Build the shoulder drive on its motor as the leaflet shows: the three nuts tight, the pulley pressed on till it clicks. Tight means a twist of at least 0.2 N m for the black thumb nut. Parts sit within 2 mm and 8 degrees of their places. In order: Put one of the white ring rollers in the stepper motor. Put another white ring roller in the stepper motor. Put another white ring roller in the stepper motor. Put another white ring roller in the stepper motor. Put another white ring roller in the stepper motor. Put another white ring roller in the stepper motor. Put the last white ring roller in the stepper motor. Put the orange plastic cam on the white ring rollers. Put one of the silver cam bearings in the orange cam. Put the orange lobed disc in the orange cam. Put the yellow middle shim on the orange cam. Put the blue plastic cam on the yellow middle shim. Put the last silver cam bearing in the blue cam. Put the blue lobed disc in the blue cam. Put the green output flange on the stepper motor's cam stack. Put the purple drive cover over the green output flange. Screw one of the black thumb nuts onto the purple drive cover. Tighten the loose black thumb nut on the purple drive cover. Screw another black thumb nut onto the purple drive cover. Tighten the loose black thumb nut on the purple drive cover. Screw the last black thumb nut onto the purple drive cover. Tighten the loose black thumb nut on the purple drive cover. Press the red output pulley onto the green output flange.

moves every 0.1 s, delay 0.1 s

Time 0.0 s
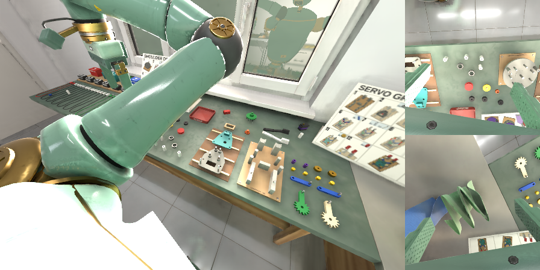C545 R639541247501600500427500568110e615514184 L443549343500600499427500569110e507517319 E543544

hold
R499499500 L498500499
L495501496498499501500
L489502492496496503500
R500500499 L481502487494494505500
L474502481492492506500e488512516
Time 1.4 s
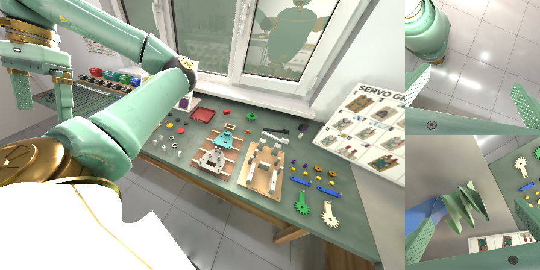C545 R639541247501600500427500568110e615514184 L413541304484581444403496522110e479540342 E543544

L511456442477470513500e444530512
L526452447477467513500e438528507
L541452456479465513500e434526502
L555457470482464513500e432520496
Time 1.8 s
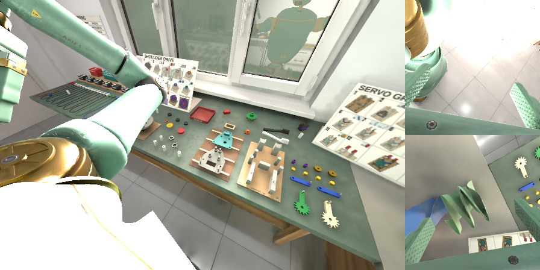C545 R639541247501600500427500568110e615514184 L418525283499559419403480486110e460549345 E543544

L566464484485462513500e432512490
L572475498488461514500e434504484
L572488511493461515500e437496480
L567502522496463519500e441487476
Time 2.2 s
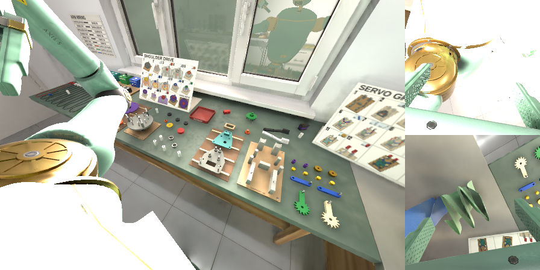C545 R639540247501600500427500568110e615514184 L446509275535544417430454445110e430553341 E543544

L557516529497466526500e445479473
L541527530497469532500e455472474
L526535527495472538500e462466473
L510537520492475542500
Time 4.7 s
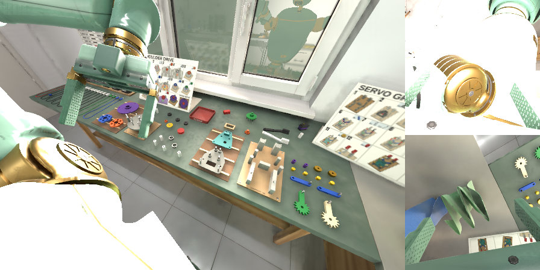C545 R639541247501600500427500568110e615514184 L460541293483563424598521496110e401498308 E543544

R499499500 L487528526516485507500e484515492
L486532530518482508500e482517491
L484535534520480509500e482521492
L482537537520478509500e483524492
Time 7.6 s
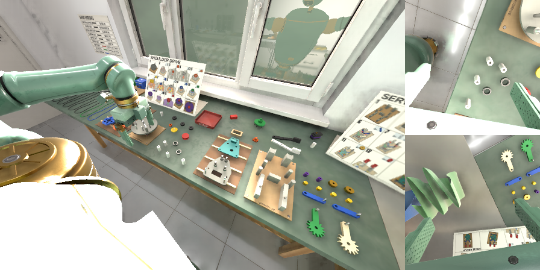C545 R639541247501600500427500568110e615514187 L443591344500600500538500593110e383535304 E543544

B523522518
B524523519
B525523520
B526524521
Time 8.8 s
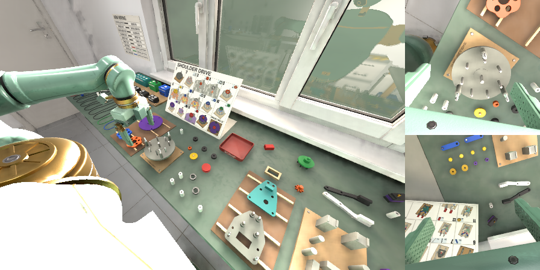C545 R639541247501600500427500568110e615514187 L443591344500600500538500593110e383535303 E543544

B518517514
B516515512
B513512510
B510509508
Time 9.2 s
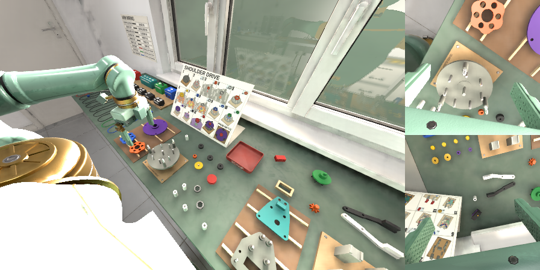C545 R639541247501600500427500568110e615514185 L443591344500600500538500593110e383535303 E543544

B507507506
B505504504
hold
hold
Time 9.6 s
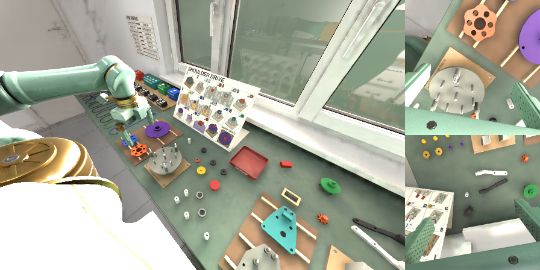C545 R639541247501600500427500568110e615514184 L443591344500600500538500593110e384535303 E543544

L500499499
hold
hold
hold
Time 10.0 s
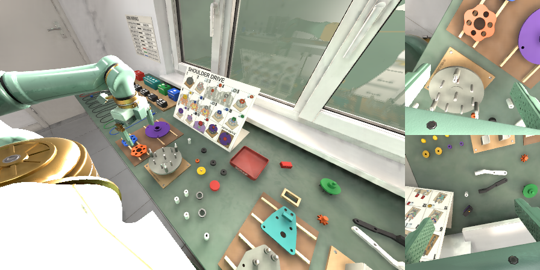C545 R639541247501600500427500568110e615514184 L443591344500600500538500593110e384535303 E543544

hold
E492501
E469505
E436510
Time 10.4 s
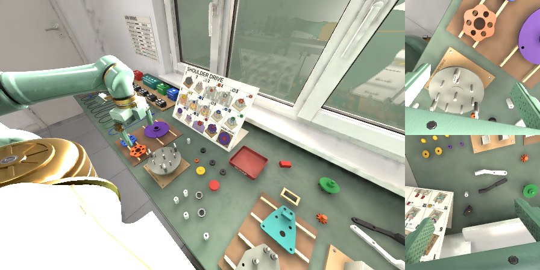C545 R639541249501600500426500567110e616514187 L441591343500600500536500593110e382535301 E542544

E404515
E385518
E382519
E397517
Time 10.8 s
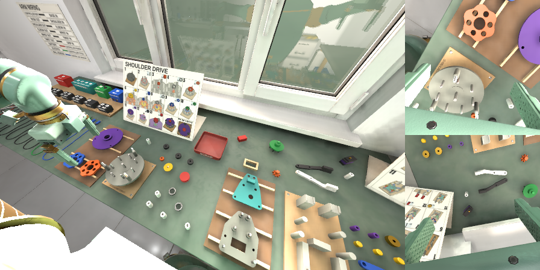C549 R615539311500600501403500525110e623512245 L396589304500600500489500599110e363533239 E515549

E427512
hold
hold
hold
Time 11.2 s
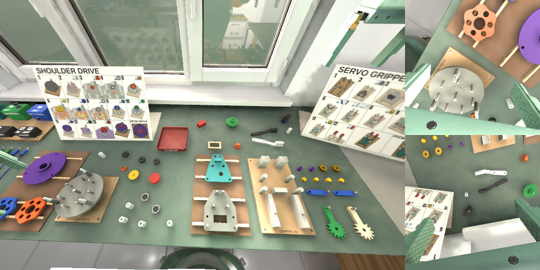C552 R591539337500600501400500501110e616512275 L381588277500600500465500594110e365532206 E500551

hold
hold
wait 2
R501507501500498500460
R502516503500496500460
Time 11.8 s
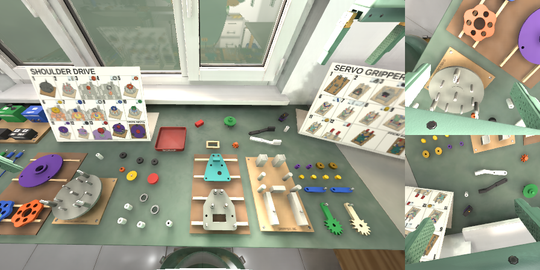C552 R591540338500600501400500499093e616512276 L381588276500600500465500594110e365532205 E500551

R503530507500493500460
R504540510500490500460
R505546511500489500460
R505548511500489500488
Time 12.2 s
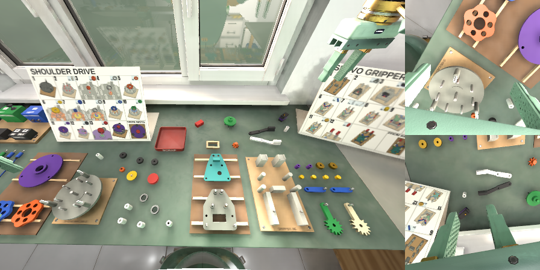C552 R592554341501600500401501487029e617519277 L381588276500600500465500594110e365532205 E500551

R505549511500488501500
R505549511501488501500
R506549511501488500500
R505548511500488500500
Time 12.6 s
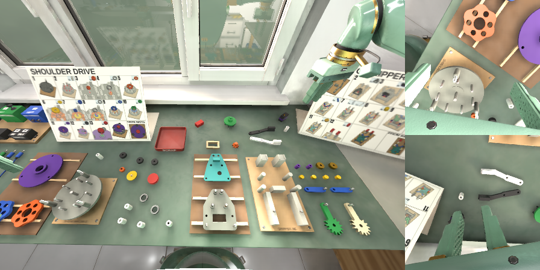C552 R595579347500600500405500468026e618533279 L381588276500600500465500594110e365532205 E500551

R504548512500488500500
R505546511501489500500
R504540509501491500500
R503532507501492500500
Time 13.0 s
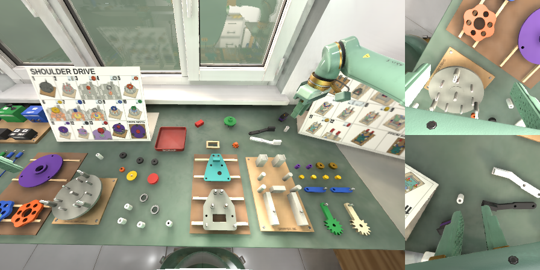C552 R597599352500600499412500452026e615542282 L381588276500600500465500594110e365532205 E500551

R502520505501495500500
R501512503501497500500
R501505501
hold
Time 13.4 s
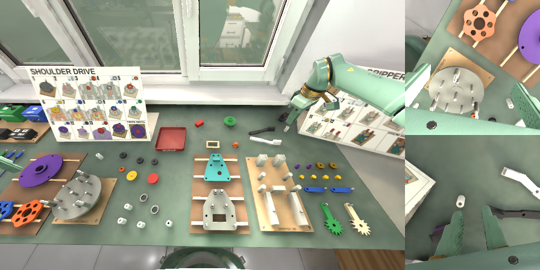C552 R597606353500600500415500447026e614546283 L381588276500600500465500594110e365532205 E500551

R501499500500500500500
hold
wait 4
R499499500
hold
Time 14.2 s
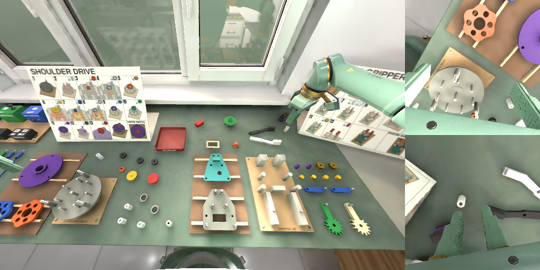C552 R598605354500600500415500447026e614546283 L381588276500600500465500594110e365532205 E500551

hold
hold
R503505501
R505512504
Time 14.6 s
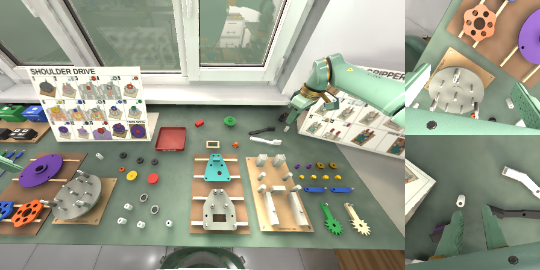C552 R598606354500600500415500447026e614546284 L381588276500600500465500594110e365532205 E500551

R507520507
R509525508
R507524506
R503520503
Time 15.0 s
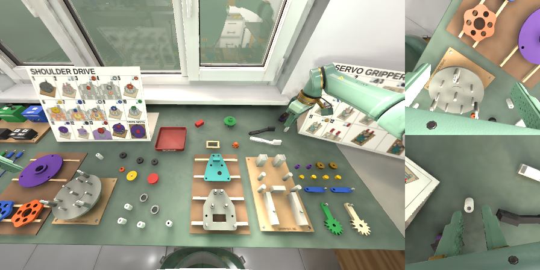C552 R601616357499600500415499447026e610551286 L381588276500600500465500594110e365532205 E500551

R502514501
R500509500
R500505499
hold
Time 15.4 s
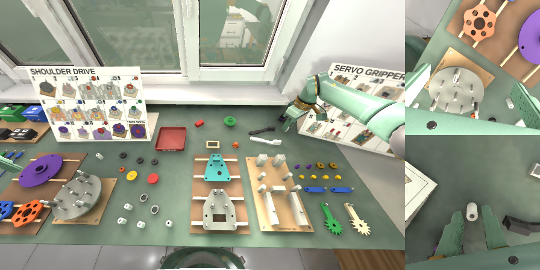C552 R601621357500600500415500447026e609553287 L381588276500600500465500594110e365532205 E500551

hold
R500499500500500500485
hold
hold
hold
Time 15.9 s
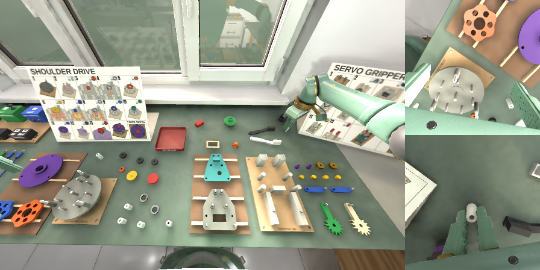C552 R601621357500600500415500447014e609553287 L381588276500600500465500594110e365532205 E500551

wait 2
R500492500 L495500501500504500500
R499483499 L489500502500510500500
R495471496500497500500 L481499503500518500500
R488463492500493500500 L474499505500524500500
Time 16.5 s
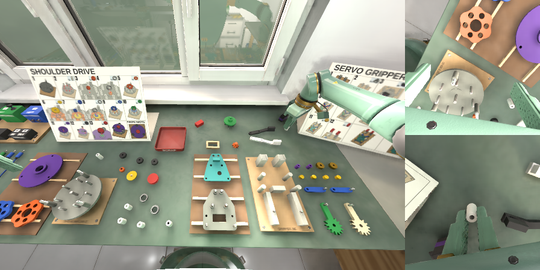C552 R601616357500600500415500447014e611550286 L377589277500600500475500597110e365531205 E500551

R477465486500488500500 L470500506500527500500
R467473480500483500500 L469500506501528501500
R460481476499479500500 L468499507501529501500
R458487475499478500500 L468499506500529500500e498501508
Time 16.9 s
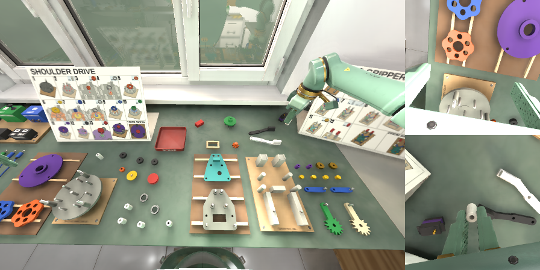C552 R589602351500600501428501430014e615544282 L364589280500600500517500599110e365529208 E500551

R457491475499478500500 L469500506500529500500
R456491474499477501500 L469500507501529501500
R456490474499477501500e495492505 L469499506501529501500
R456490474499477501500 L468499506500529501500
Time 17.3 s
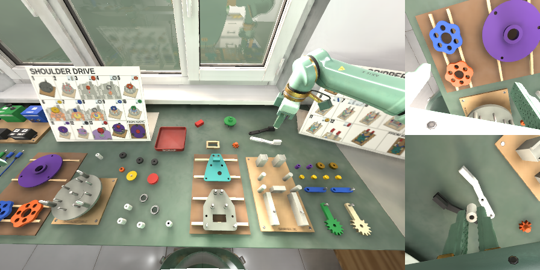C552 R571598340500600500456501410014e615541283 L350588283501600500558500582110e364529212 E500551

R456491474499478500500 L469500507500528501500
R456491475500477500500 L470500507500527501500
R456491474500477501500 L473499505501524501500
R457490474499478501500 L479499504501520501500
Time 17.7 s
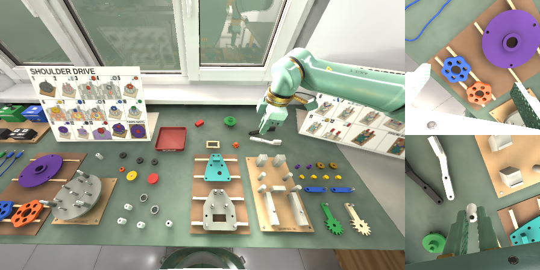C552 R554594330501600501484501401014e611539287 L338588285501600499584500555110e363530218 E500551

R458490475499478501500 L486499503500514501500
R459491476499479500500 L491500502500508500500
R466493480500482500500 L496500500500504500500
R473494484500486501500
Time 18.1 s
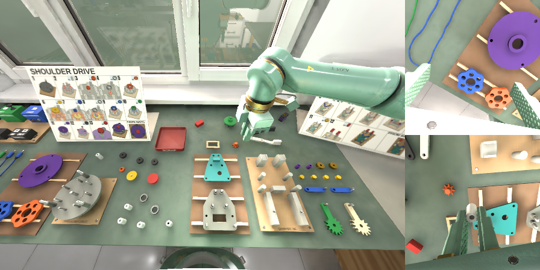C552 R533590319501600500521500402014e599536294 L331589287501600500594499534110e363531222 E500551

R482495489499490501500
R489497493499494500500
L500499500
R499500499
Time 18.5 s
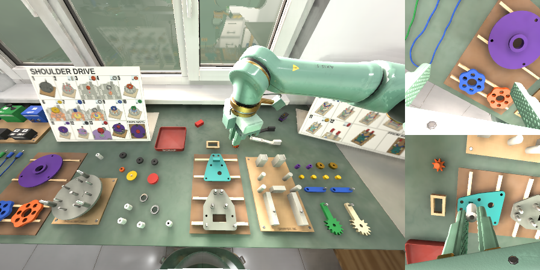C552 R526588314501600500534500406014e595535297 L331589287500600500594500533110e363531222 E500551

R500500500500500501500
hold
hold
B499502500
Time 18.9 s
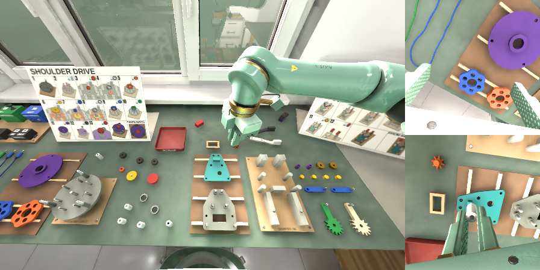C552 R525589315500600500534500406014e595536297 L331588287500600500594500533110e362531222 E500551

B498506499
B497509497
B496513496
B494517495
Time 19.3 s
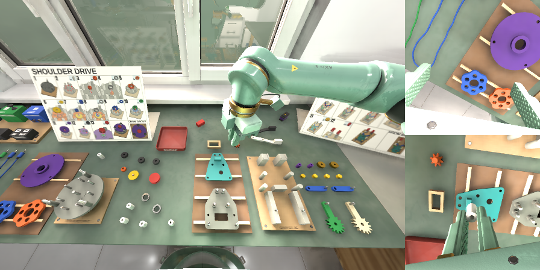C552 R526589315500600500534500406014e595536296 L331588287500600500594500533110e362531222 E500551

B493520494
B492523493
B490527492
R500499499 B489530491
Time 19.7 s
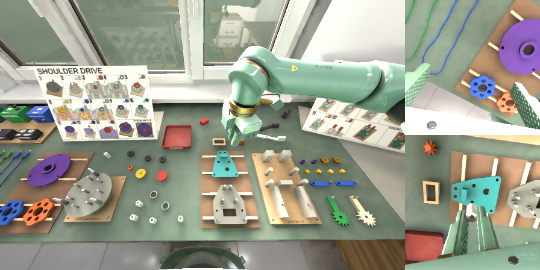C552 R525589315500600500534500406014e594536295 L331588287500600500594500533110e361531221 E500551

B488533491
B487536490
B487539489
B486540489
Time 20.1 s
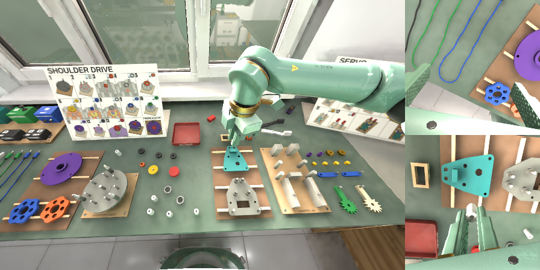C552 R526588314500600500534500406014e594535295 L331588287500600500594500533110e360531222 E500551

B485543488
B485545487
B484546487
B483547486
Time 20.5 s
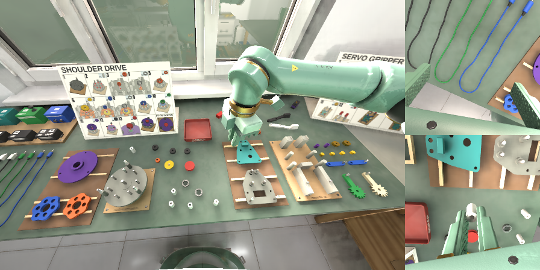C552 R525588314500600500534500406014e593536295 L331588287500600500594500533110e360531221 E500551

B484547486
B483549486
B483549486
B483549486
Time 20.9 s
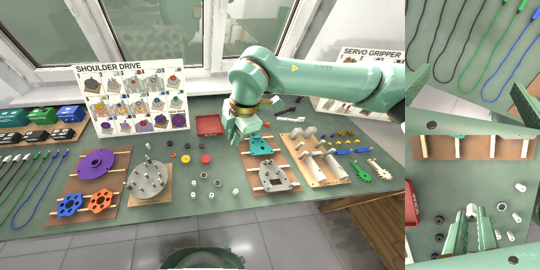C552 R525589314500600500534500406014e595535296 L331588287500600500594500533110e362531222 E500551

B483549486
B483548486
B484547487
B484546487
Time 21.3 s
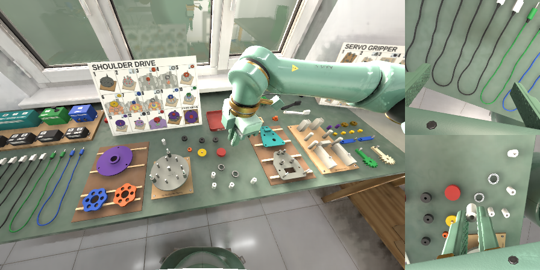C552 R526588314500600500534500406014e596535296 L331589287500600500594500533110e363531222 E500551

B484544488
B485542488
B486540488
B487537489
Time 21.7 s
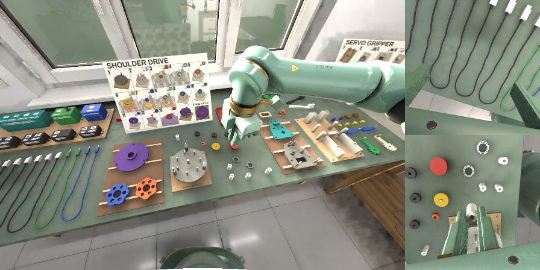C552 R526588315500600500534500406014e594536296 L331589287500600500594500533110e361531222 E500551

B488535490
B489533491
B490530492
B491526493
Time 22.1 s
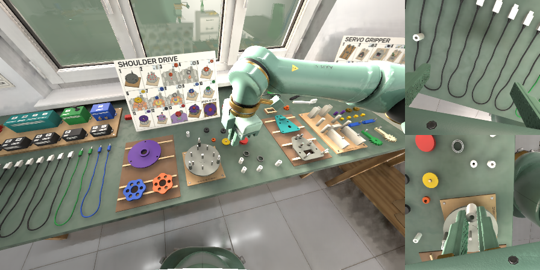C552 R526588314500600500534500406014e594536296 L331589287500600500594500533110e361531222 E500551

B492522493
B493519494
B494516496
B495512497
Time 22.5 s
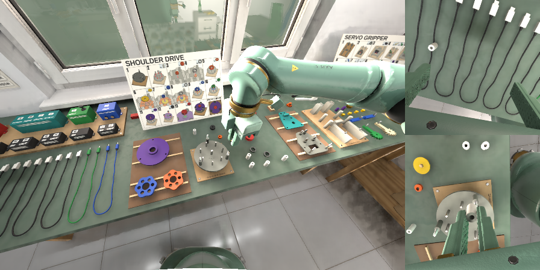C552 R526588314500600500534500406014e595535297 L331588287500600500594500533110e362531222 E500551

B497508498
hold
hold
hold
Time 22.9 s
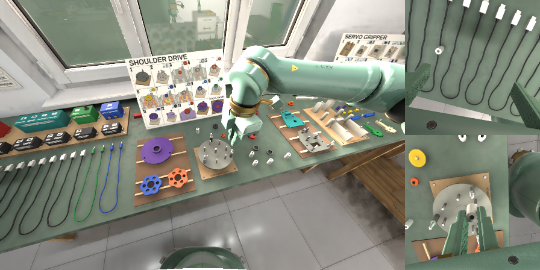C552 R526588314500600500534500406014e596535296 L331589287500600500594500533110e363531222 E500551

hold
hold
R493503501
R483508504
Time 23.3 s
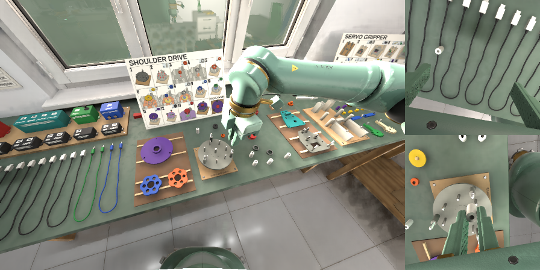C552 R526588314500600500534500406014e596535297 L331588287500600500594500533110e363531222 E500551

R470514507
R461518509
R461518509
R466515507
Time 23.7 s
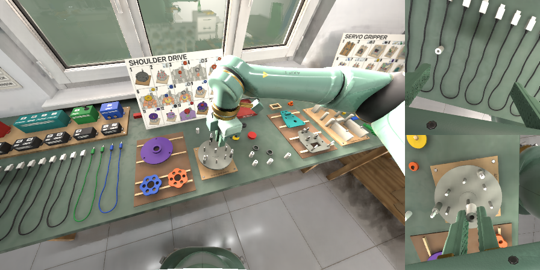C552 R511595318500600499534499406014e579540302 L331588287500600500594500533110e363531222 E500551

R477510504
R486506503
R494503502
hold
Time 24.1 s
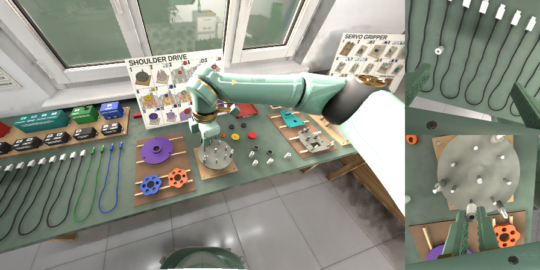C552 R502600320500600499534499406014e572542304 L331588287500600500594500533110e363531222 E500551

hold
R500499499
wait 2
R501500499
R501502499
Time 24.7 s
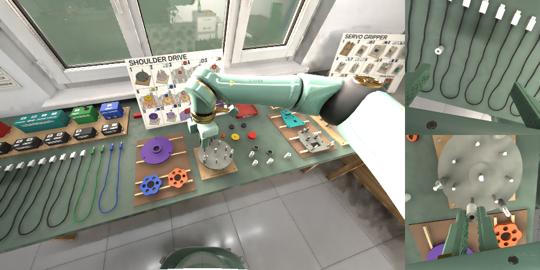C552 R502600320500600500534500406014e572543304 L331588287500600500594500533110e363531222 E500551

R501503499
R501504499
R500504500
R500504500
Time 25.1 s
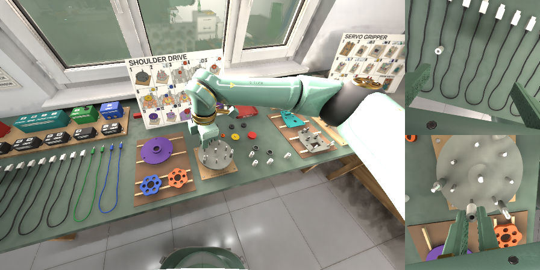C552 R502601320500600500534500406014e573544303 L331588287500600500594500533110e363531222 E500551

hold
R500500499501500500500
hold
hold
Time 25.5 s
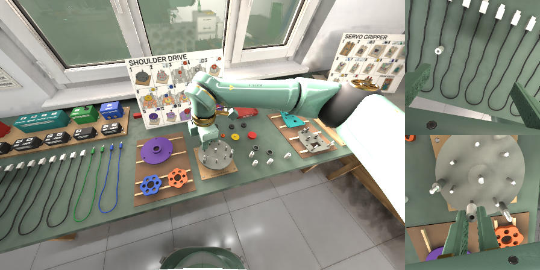C552 R502602320500600500534500406014e573544303 L331588287500600500594500533110e362531222 E500551

R501505500
R501511500
R500511499
R500509499
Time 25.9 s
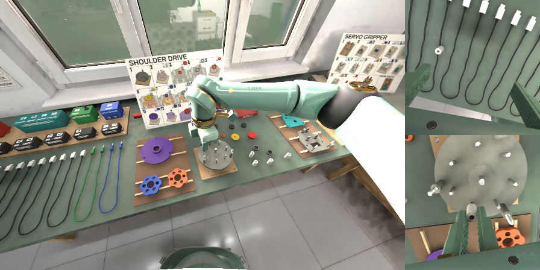C552 R502605320500600500534500406014e573546303 L331588287500600500594500533110e363531222 E500551

R500505500
R500502500500500500506
hold
R500500499
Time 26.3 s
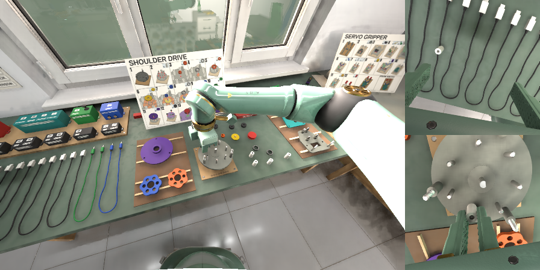C552 R502607320500600500534500406015e572547303 L331588287500600500594500533110e362531222 E500551

hold
hold
hold
R501492500 L497503497500500500460
R502484499 L492509495500500500460
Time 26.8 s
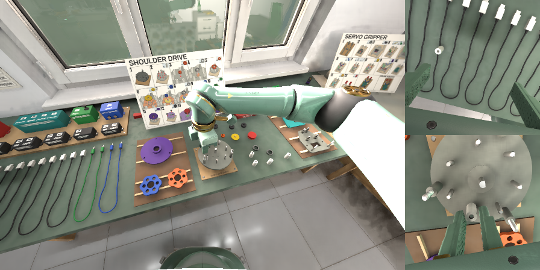C552 R502606320500600500534500406020e572546303 L331589287500600500594500533110e362531222 E500551

R510476497 L485517490500500500460
R520472495 L479523487500500500460
R533478491 L477526485501500500460
R544487488 L477526485501500501484
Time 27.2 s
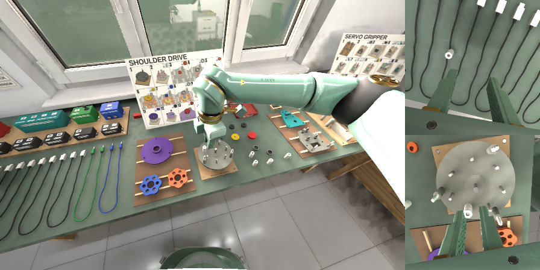C552 R511596318500600501534501406020e582540302 L322599282501600500594499533030e362533223 E500551

R550491487 L480522487
R550492486 L484517490
R549492486 L489511493
R550491486 L493506496
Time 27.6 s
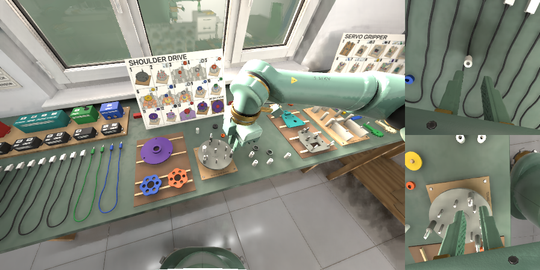C552 R532593312499600501534501406020e602538293 L315607277500600500594499533026e362535225 E500551

R550491486 L497502498
R550492486
R549492487
R549492487
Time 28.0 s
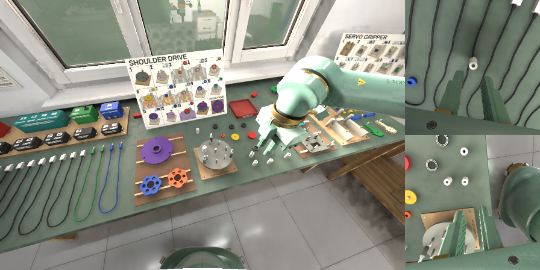C552 R551589307500600501534501406020e616536282 L314608277500600500594500533026e362535225 E500551

R549492487
R547492487
R540493488499500500500
R532495491
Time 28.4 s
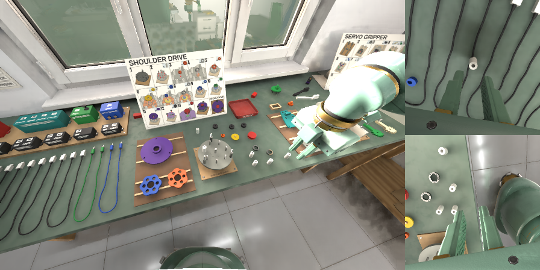C552 R573586301499600501534501406020e632535258 L314608277500600500594500533026e362535225 E500551

R522497494
R514498496
hold
R502499499
